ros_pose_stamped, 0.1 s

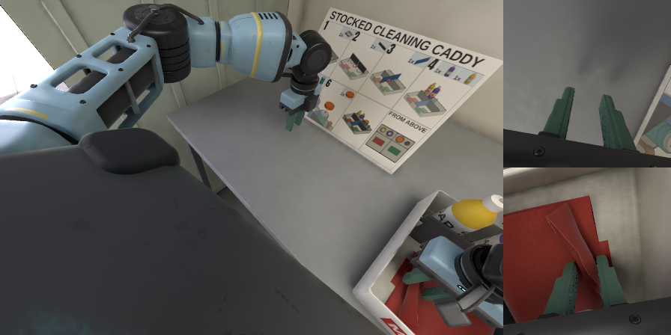R 404 -171 854, -1 -1 -100, 15 99 -1, 24. L 615 246 865, -1 1 -100, 99 -16 -1, 30. Base. Head 40 54. Camera 177 47 1279, 44 38 -81, 65 -76 0
right_pose: {position: {x: 0.4043, y: -0.1710, z: 0.8539}, orientation: {x: -0.077, y: -0.997, z: 0.006, w: 0.005}}
right_gripper: {position: 0.0237}
left_pose: {position: {x: 0.6147, y: 0.2459, z: 0.8646}, orientation: {x: -0.763, y: -0.646, z: -0.001, w: 0.006}}
left_gripper: {position: 0.0305}
base: {forward: 0.0000, left: 0.0000, turn_left: 0.000}
head: {pan: 0.701, tilt: 0.950}

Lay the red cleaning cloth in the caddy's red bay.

right_pose: {position: {x: 0.4071, y: -0.1542, z: 0.8519}, orientation: {x: -0.077, y: -0.997, z: 0.006, w: 0.005}}
left_pose: {position: {x: 0.6144, y: 0.2460, z: 0.8643}, orientation: {x: -0.763, y: -0.646, z: -0.001, w: 0.006}}
base: {forward: 0.0001, left: 0.0000, turn_left: 0.000}
